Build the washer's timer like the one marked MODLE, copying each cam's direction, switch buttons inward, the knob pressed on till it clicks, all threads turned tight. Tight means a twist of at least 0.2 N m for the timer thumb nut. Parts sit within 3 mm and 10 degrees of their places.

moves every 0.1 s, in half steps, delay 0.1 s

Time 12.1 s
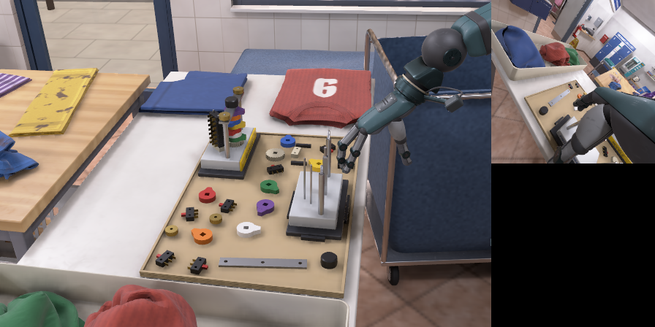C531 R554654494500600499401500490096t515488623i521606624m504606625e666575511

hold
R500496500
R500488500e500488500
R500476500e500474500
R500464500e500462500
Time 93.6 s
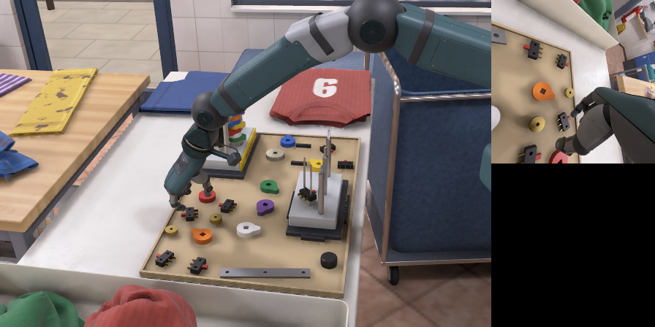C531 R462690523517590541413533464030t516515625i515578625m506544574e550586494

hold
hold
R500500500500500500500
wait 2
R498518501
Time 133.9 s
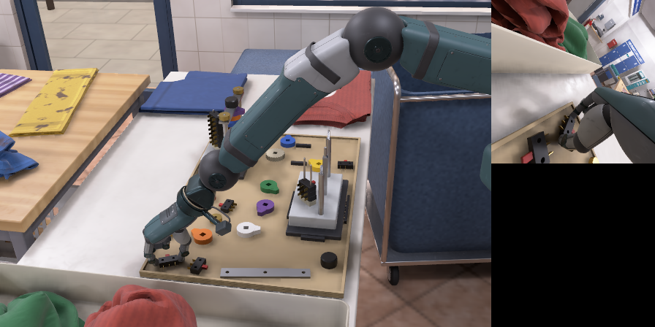C531 R452698484497599517401499486020t514522625i515571626m507544569e547587478

R500502511456560503500
R505504511457560507500
R504504509456560514500
R508504508459554517500
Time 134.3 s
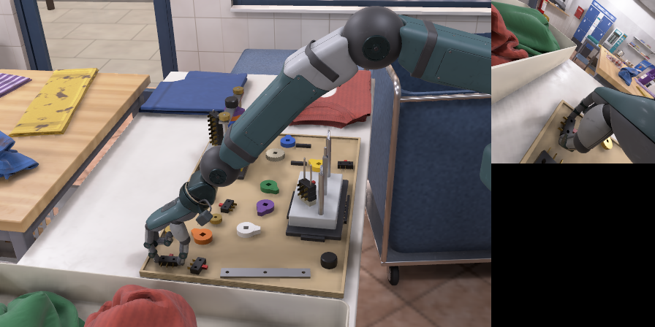C531 R452698485496599487404500529020t513522625i516571626m507544569e547587480

R507506506465546519500t504505499m500500499
R506506504474532515500
R503506501484518509500
hold
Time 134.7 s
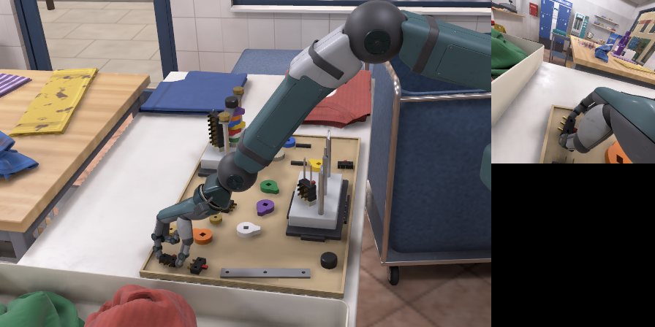C531 R452698486476591467419500558020t515522624i515571626m507544569e548586482

R501504502498502501500
hold
hold
R500502500500500500500
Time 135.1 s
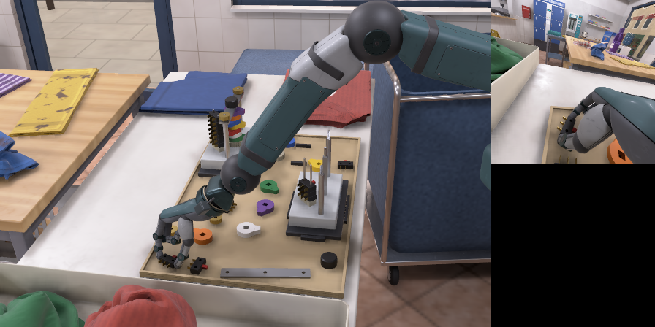C531 R452698486473590465421500561020t516522624i516571626m507544568e548586482

hold
Rt499505499i500495499
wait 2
Rt500503500i500498500
Rt501500500i501500500
Rt500498500i500502500
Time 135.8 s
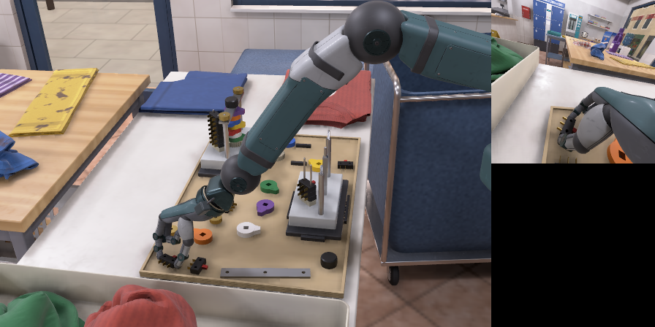C531 R452698486473590465421500561021t516521625i515571626m507544568e548586482

Rt500496500i500505500
Rt500493500i500508500m500500502
Rt499493500i499509500m500500503
Rt498494500m500500504
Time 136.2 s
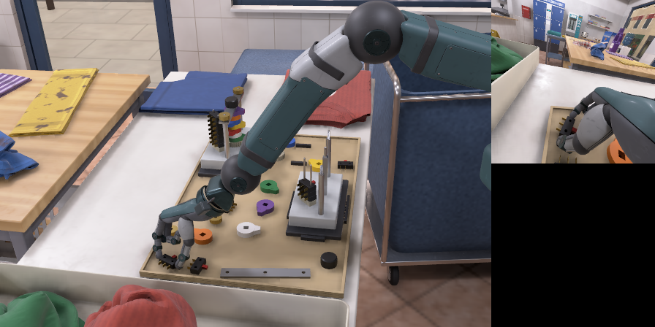C531 R452698486473590465421500561027t516517625i516575626m507544569e548586482

Rt498496500i499505500m500500504
hold
hold
R500502500502498499500
R499502498505494496500t499503500i500498500
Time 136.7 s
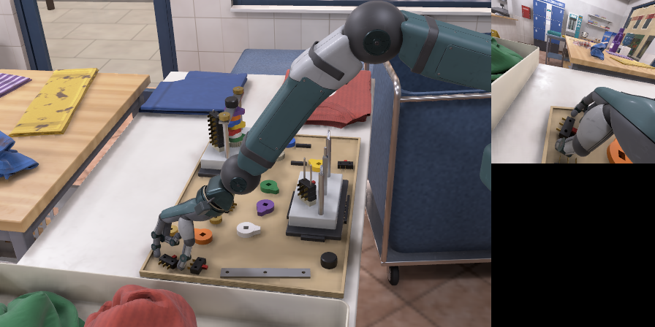C531 R452698486473590465421500561033t516514625i515579626m507544574e548586482

R499502498505494496500t499505500i500496500m500500498
R501502497504496498500i500495500m500500497
R502502499502498499500
R500502500t499504499i500496499m500500497
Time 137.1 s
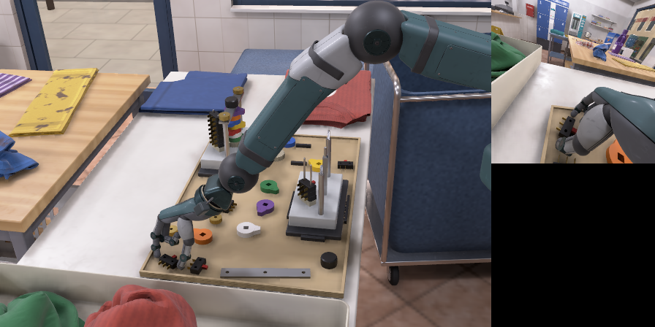C531 R452698486476591467419500558030t516516625i515578626m507544572e548586482

Rt499502500i500499500
hold
Rt499501500i500501500m500500501
Ri500502500
hold
Rt499499500i500503500m500500504
Ri500502500
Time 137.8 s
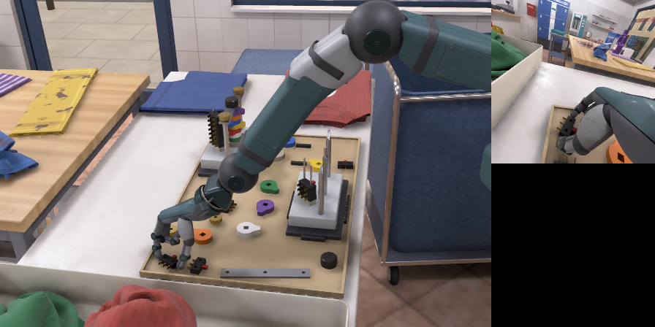C531 R452698485476591467419500558028t516517625i515576625m507544571e548586482

Rt499505500i500495500
Ri500495500
Ri500495500
Rt499506500i500495500
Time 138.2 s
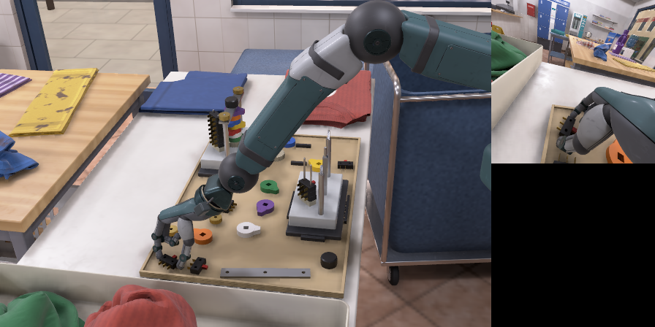C531 R452698485476591467419500558025t516518625i515573625m507544574e548585482

Ri500495500
Rt500506499i500495500
Rt500503499i500499500
Rt500507499i501496499m500500499
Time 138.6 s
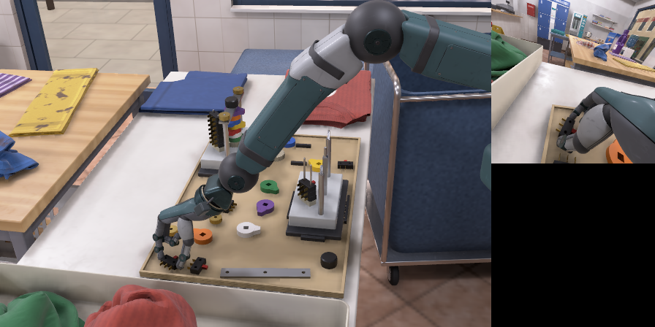C531 R452698485477591467419500558022t516519625i515569626m507544574e548585482

Rt500510498i501492498m500500497
Rt500513498i501490498
Rm500500497
Rm500500497
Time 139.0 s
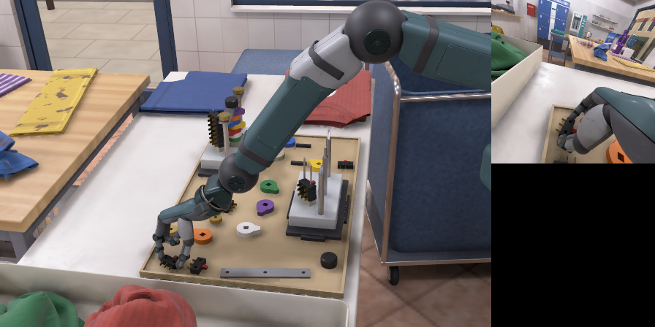C531 R452698485477591467419500558021t516520625i515568625m507544572e548585482

R507494506t500513498m500500497
R520480511500502500500m500500497
R542462523500504500500t500510498i501492498m500500497
R570448533500508500500t500506499i501495499m500500497
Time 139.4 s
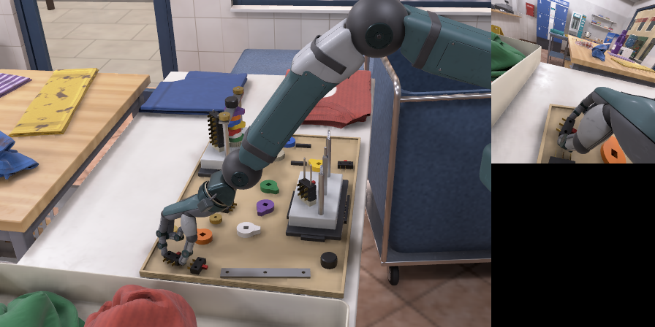C531 R455696487476591467419500559020t515521625i515569625m507544568e549583482

R590442542500510500500m500500497
R599440549500512500500t500507499i501493499m500501498
R604440550500512500500t501508499i501492498
R606440551499514498500t501509499i501491498m500501499
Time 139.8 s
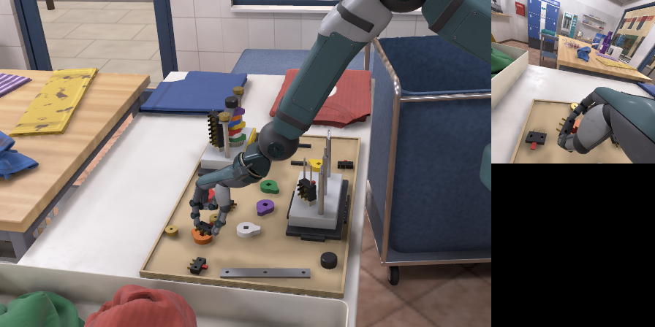C531 R474684496473591469424500565021t515521624i515570626m507544565e558566486

R607442552499514498500t501510498i501490497m500500499
R607442552501516497500t501512498i501489498
R610444554501516497500m500500499
R610446554500518500500
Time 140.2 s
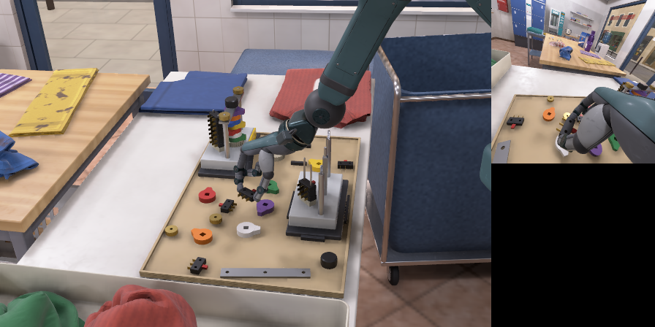C531 R496672507470591472431500573021t515521625i515569625m507545564e574551489

R607450552500520500500
R602456552499520498500
R586470544499518498500
R564486534499514498500
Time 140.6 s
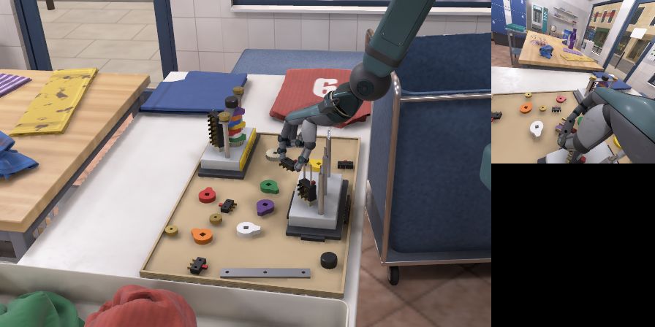C531 R517662517466591476442500582021t515521625i515569626m507545563e591539489

R540498522501508497500
R520502511t501509498i501491497m500500499
R507500506500502500500t501506499i501494498
Rt501505499i501495499m500500501
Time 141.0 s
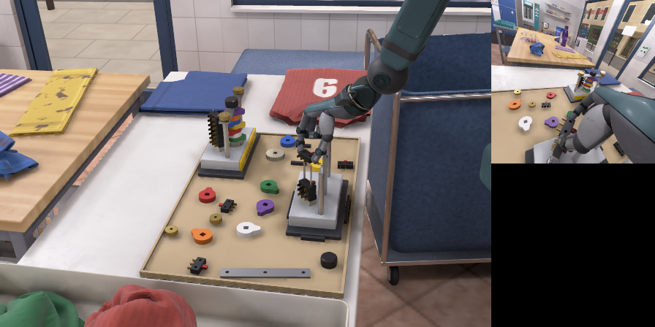C531 R525661520466591478447500585021t515521625i515569625m507545563e597537489

R501500502m500499503
hold
Rt500505499m500500503
hold
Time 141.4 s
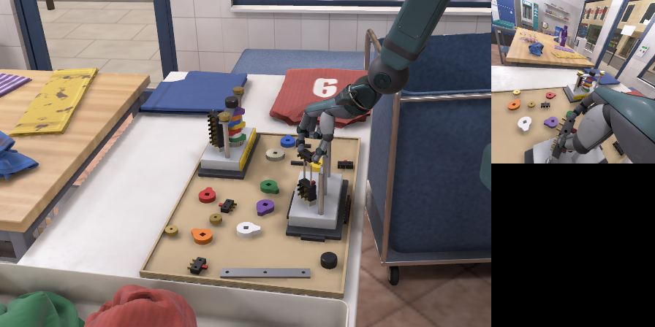C531 R525661521465591478447500585021t516521624i515570625m507544566e597537489

hold
R500506500504496500500
R500514500506494500500
R500526500
R500534500
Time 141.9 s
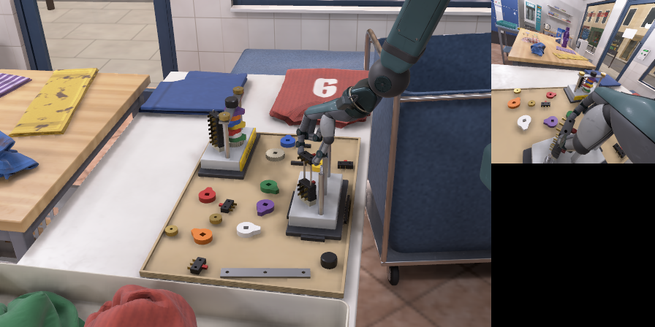C531 R525663521466592480445498583022t516520624i515569625m507545567e596537490

R500540500
R500542500
R500544500
R500542500
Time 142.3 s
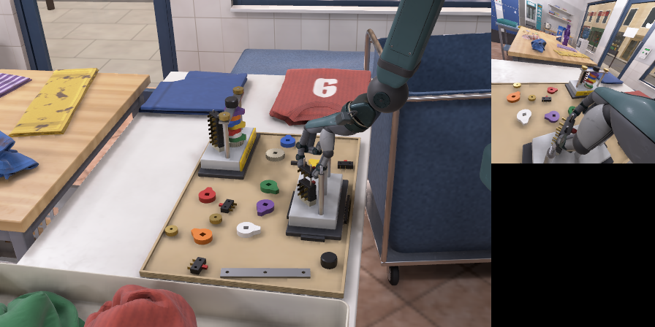C531 R525671521466592480445498583022t516520624i515569625m507545567e589542494

R500526500
hold
R502500499
hold
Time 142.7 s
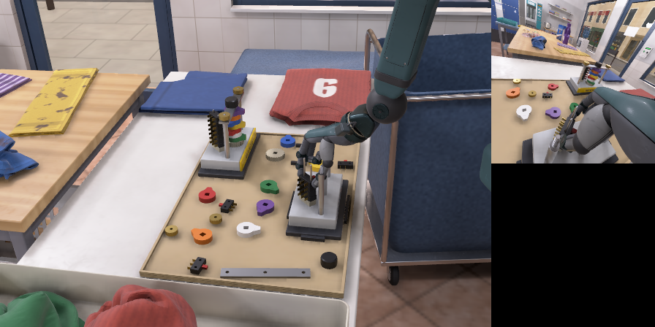C531 R525676521466592480445498583022t516520624i515569625m507545567e584546496

Rt500504500i500496499
Rt500501500i500499500
Rt500499500i500501500
Rt500497500i500503500
Rt500495500i500505500
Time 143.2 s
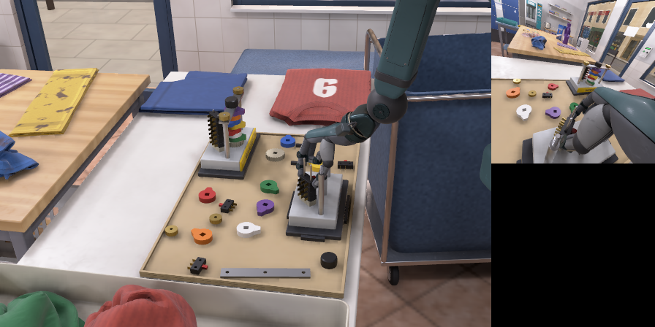C531 R525676521466592480445498583023t516520625i515570626m507545567e584546496

Rt500491500i500512500m500499503
Rt500494500i500509500m500499505
Rt500497500m499500505
Rm499500504
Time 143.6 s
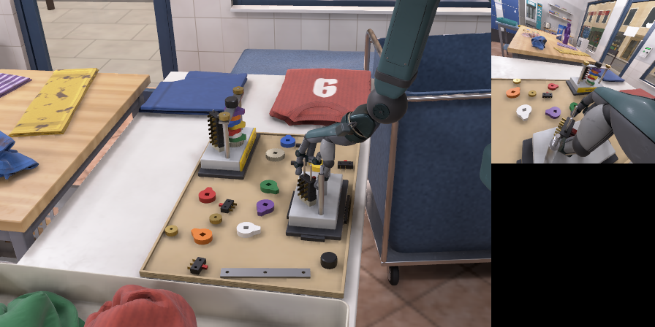C531 R525676521466592480445498583034t515512625i515580626m507544569e584546496

Rm500500503
hold
hold
R500494500
R500468500
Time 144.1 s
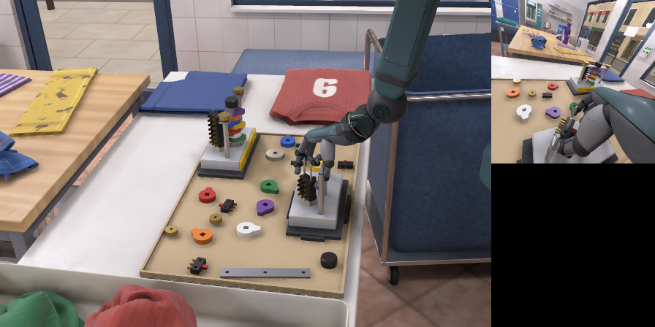C531 R525676521466592480445498583035t515512625i515581626m507544574e584546496

R499440503
R496426517500504500500
R494432533500506500500
R488464553500508500500
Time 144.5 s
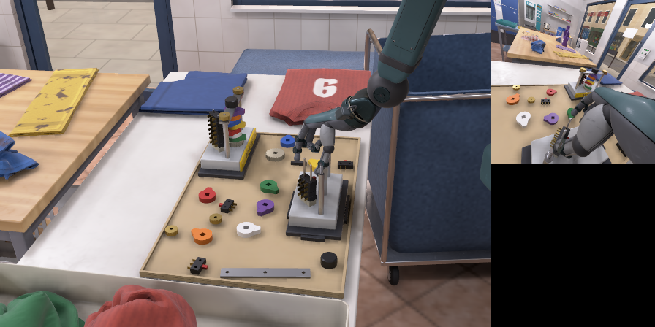C531 R525666522466592480446498584035t515512625i515581626m507544574e593539492

R483498568500512500500
R478526587499514498500
R477542605499516498500
R477552616499516498500
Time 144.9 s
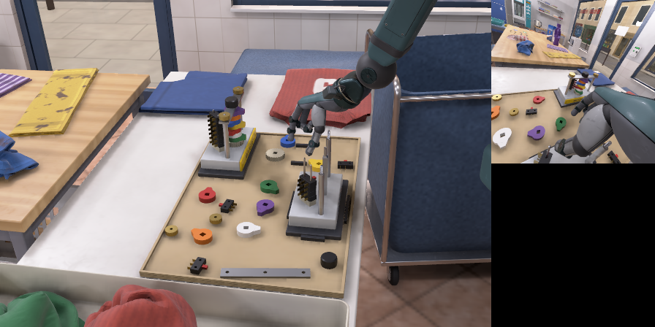C531 R521663535465592483453499588035t515512625i515581626m507544574e593541496

R475560621502516499500
R476566623502514499500
R476568623500514500500
R478566618500514500500
